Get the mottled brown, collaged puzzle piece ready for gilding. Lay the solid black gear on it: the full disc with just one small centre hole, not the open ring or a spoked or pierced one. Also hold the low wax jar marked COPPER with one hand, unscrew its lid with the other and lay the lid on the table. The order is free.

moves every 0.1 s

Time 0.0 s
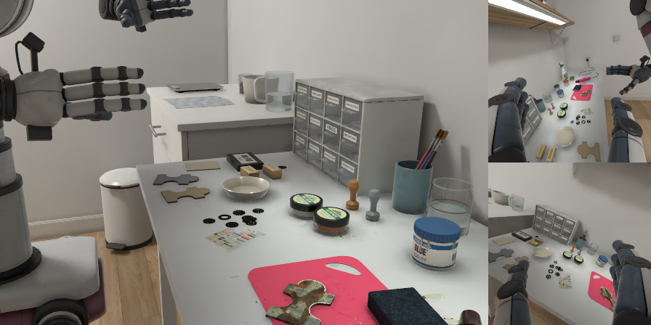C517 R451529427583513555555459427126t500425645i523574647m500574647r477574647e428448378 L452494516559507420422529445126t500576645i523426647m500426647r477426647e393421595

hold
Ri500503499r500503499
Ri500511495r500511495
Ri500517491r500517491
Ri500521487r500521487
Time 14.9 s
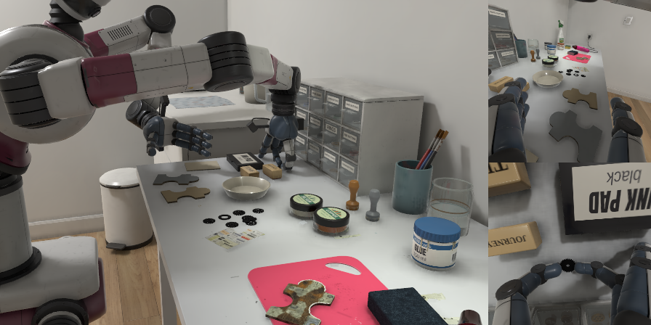C517 R526592542500600501469499595017t500480629i523597634m500514630r477597634e491518472 L461573519555518419418495443126t500576645i523426647m500426647r477426647e434503619

R500491499
R500486498m500495498r500493505
R500474494500502499500r500494504
R500465487500504497500
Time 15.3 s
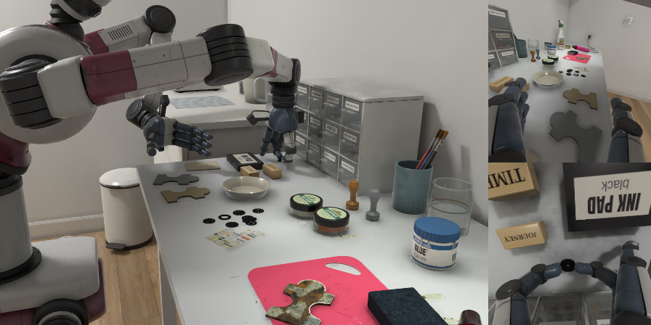C517 R526586540500600500470500596017t500480629i523587641m500514630r477589640e491513470 L461573519555518419418495443126t500576645i523426647m500426647r477426647e434503619

R499467470501505495500e501474463
R499476453501506494500e501477446
R499487443501508493500e498481438
R499495440501508492500t500504498r500498501e494486437
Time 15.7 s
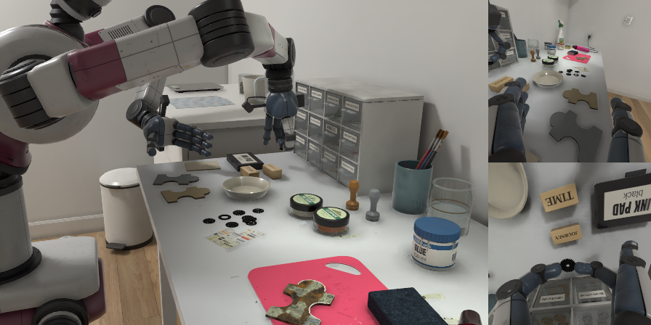C517 R525575523510599501479501598017t500480629i523587641m500514630r477587641e490502450 L461573519555518419418495443126t500576645i523426647m500426647r477426647e434503619

R498500439502508492500e490490437
R499501439503509493500e486493439
R499501440502510494500e483498441
R499500440502510494500r500498501e480504442
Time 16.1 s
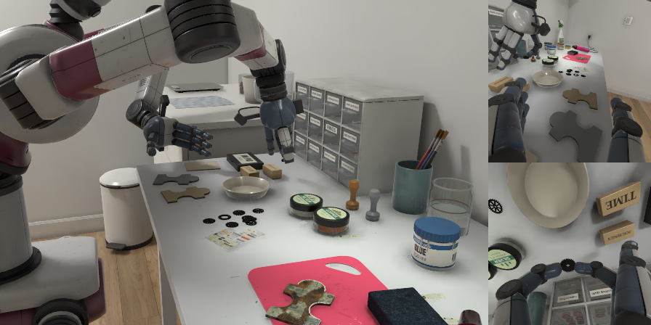C517 R525575497522597503492499600017t500480629i523587641m500514630r477585642e484500423 L461573519555518419418495443126t500576645i523426647m500426647r477426647e434503619

R499500439502510495500e477509443
R499501440503510497500e475522442
R500501441503510498500e473528446
R500501439502510499500e470531451
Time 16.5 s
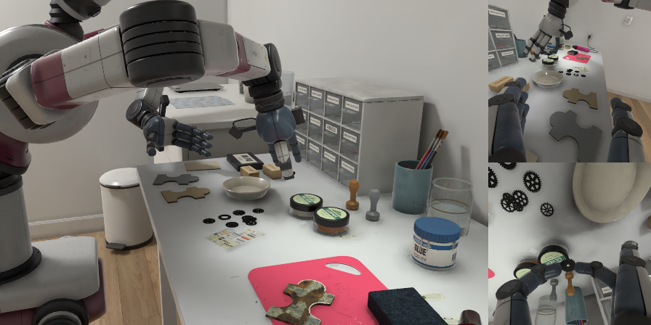C517 R524575471529596504507494600017t500480629i523587641m500514630r477584643e473508398 L461573519555518419418495443126t500576645i523426647m500426647r477426647e434503619

R500499439502510500500e468528458
R500500440502511502500e466527462
R500501440502511504500e468523470
R501501440502510505500e469520475
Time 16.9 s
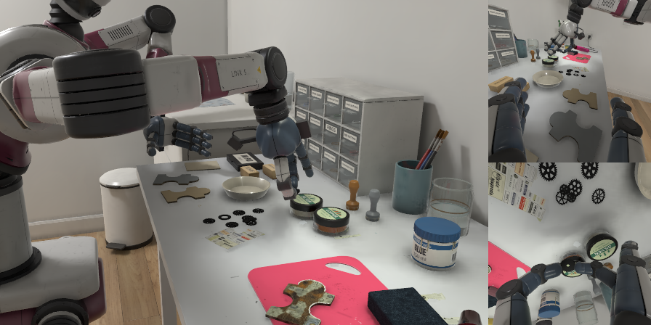C517 R523575445527596504522490597017t500480629i523587641m500514630r477584643e458520381 L461573519555518419418495443126t500576645i523426647m500426647r477426647e434503619

R501500440501510506500
R500500440501510507500
R501500440501509508500
R501500439501509508500
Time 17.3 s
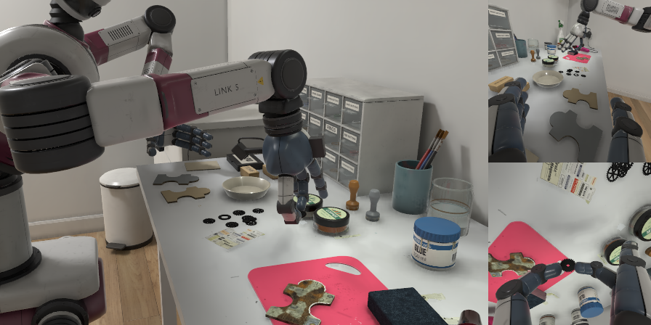C517 R523575419518598504536490593017t500480629i523587641m500514630r477584643e446526374 L461573519555518419418495443126t500576645i523426647m500426647r477426647e434503619

R501503440500508508500
R501506443500508508500
R501515453500508508500
R501523465500507507500
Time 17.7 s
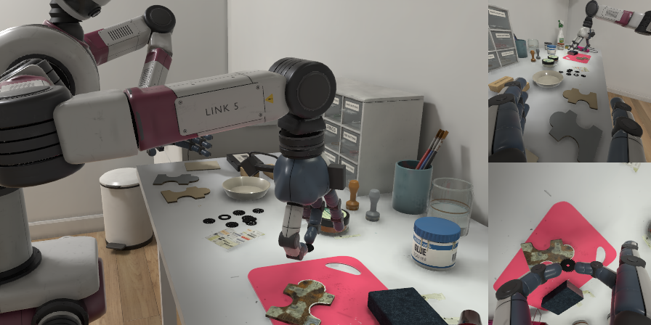C517 R522578395507600505548493587017t500480629i523587641m500514630r477584643e442528372 L461573519555518419418495443126t500576645i523426647m500426647r477426647e434503619

R501523481499505504500
R501517493499503502500
R501508499499502501500
hold
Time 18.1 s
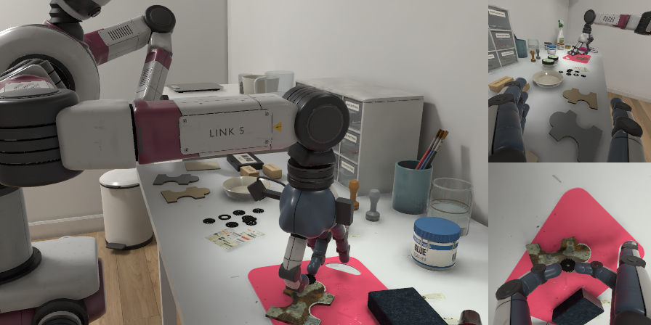C517 R522585390502600504553495585017t500480629i523587641m500514630r477584643e443528372 L461573519555518419418495443126t500576645i523426647m500426647r477426647e434503619

hold
hold
R500505500
R499510500
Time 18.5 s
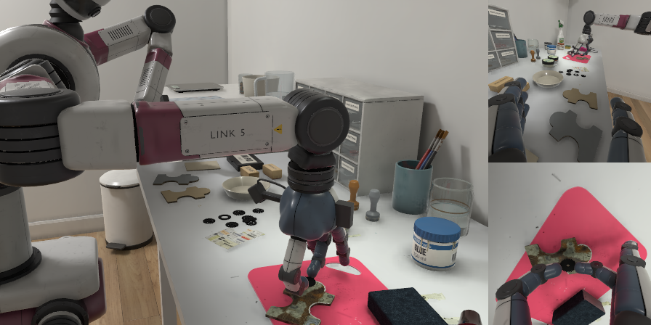C517 R522587390502600503553496584017t500480629i523587641m500514630r477584643e443528372 L461573519555518419418495443126t500576645i523426647m500426647r477426647e434503619

R499511500
R499510500
R499508500
R500506500t500503499i500504498m500496499r500499500
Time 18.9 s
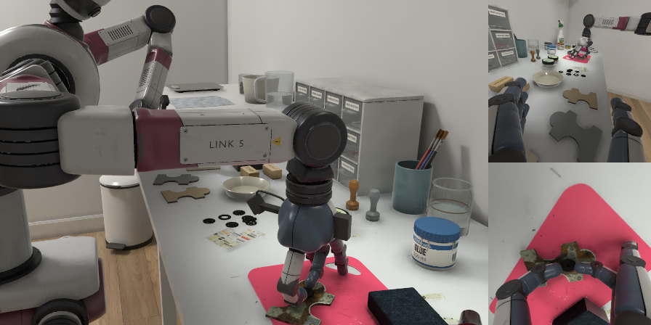C517 R522590390502600504553496584017t500480629i523587641m500514630r477584642e443529372 L461573519555518419418495443126t500576645i523426647m500426647r477426647e434503619

Rt500501500i500501499m500499500
R500501500t500499500i500499500m500501500r500499500
Rt500497500i500498501m500502500
Rt500496500i500497502m500504500r500499501
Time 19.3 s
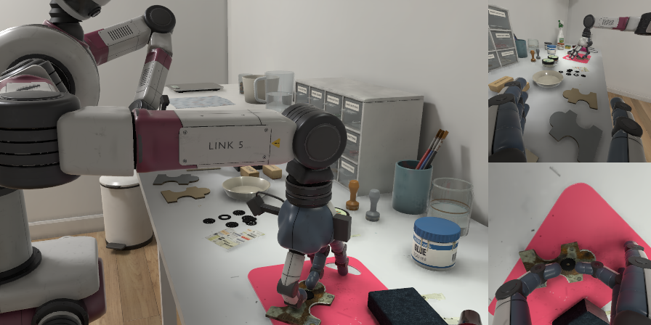C517 R522591390503600504553495584020t500479629i523587641m500516631r477584642e443529372 L461573519555518419418495443126t500576645i523426647m500426647r477426647e434503619

Rt500495500i500498502m500505500r500500501
Rt500497500i500500501m500505500r500501500
hold
hold
Ri500502499
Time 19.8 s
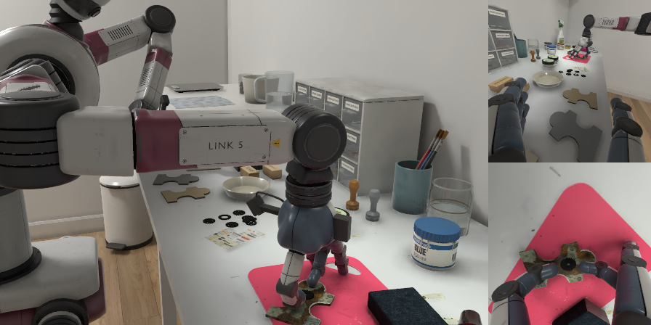C517 R522591390503600504553495584028t500475629i523586642m500521631r477585642e443529372 L461573519555518419418495443126t500576645i523426647m500426647r477426647e434503619

R500500500
hold
R500498500
R500495500
R500491500r500501499
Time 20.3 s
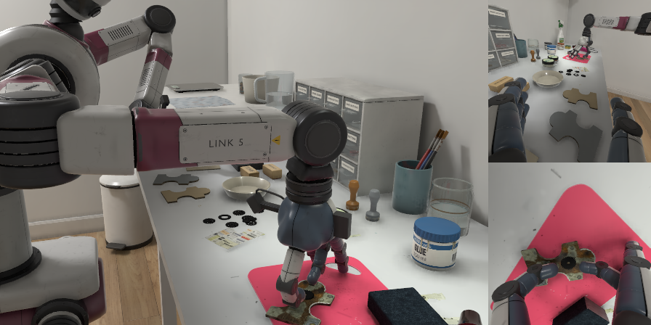C517 R522589390502600504553496584029t500475629i523588640m500521631r477585642e443529372 L461573519555518419418495443126t500576645i523426647m500426647r477426647e434503619

R500483500497500497500t500501500i500507495r500509494
R500476501494500494500i500508494m500501500r500513491
R499475501493500492500r500513491
R499480501492500493500t500501500i500506495r500509493
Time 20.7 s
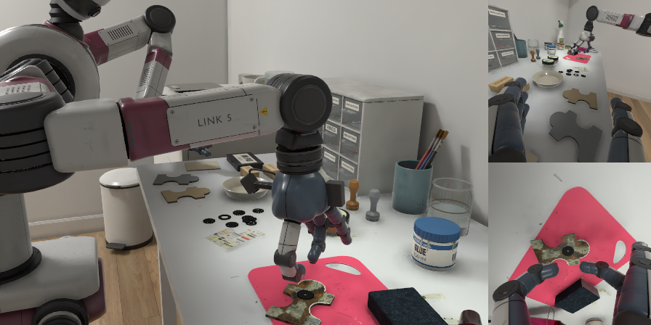C517 R522581390510599497553498585029t500475629i523595636m500522631r477596634e440530371 L461573519555518419418495443126t500576645i523426647m500426647r477426647e434503619

R500489500495501496500i500507494r500506495
R500496500i500506495
R500500500500500500500i500504496
Ri500502498
hold
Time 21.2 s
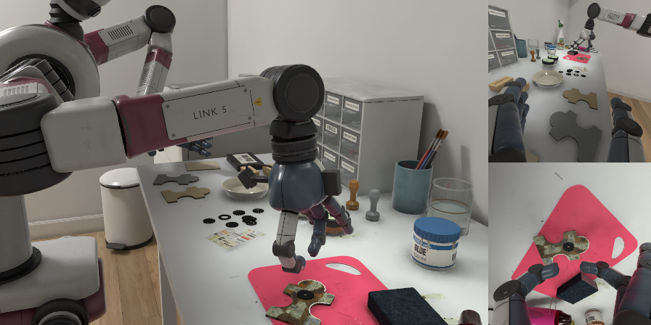C517 R522578390513599492553500585028t500476629i523602630m500522631r477602630e439530371 L461573519555518419418495443126t500576645i523426647m500426647r477426647e434503619

Li500495498r500495498
Li500487494r500487494
Li500481490r500481490
Li500484491r500484491
Li500487491r500487491
